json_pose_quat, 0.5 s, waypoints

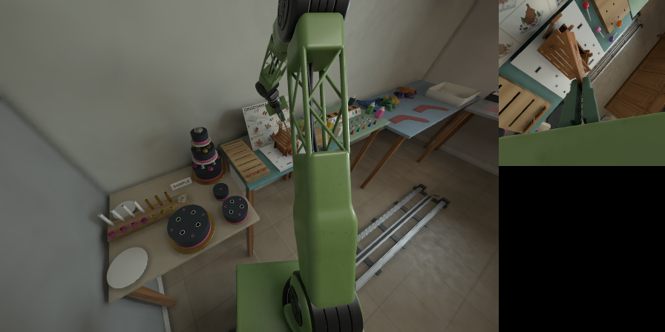R 884 -72 1117, 7 -49 -87, 1 -87 49, 5. Base. Camera 21 190 1632, 70 -5 -71, -7 -100 0
{"arm": {"position": [0.884, -0.072, 1.117], "rotation": [0.252, 0.967, 0.011, 0.031], "gripper": 0.005}, "base": [0.000, 0.000, 0.000]}

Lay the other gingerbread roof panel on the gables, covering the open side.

{"arm": {"position": [0.922, -0.152, 1.060], "rotation": [0.302, 0.934, 0.179, 0.062], "gripper": 0.000}}
